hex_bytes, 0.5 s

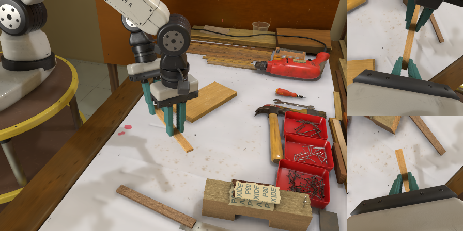R 3 507 638, 1 100 -1, -89 0 -46, 20. L -51 515 742, 19 91 -37, -89 0 -45, 20. Camera 622, 0 59 81, 100 0 0

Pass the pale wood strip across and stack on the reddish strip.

85E80E809800800800FFF7FA7F1798800800800806
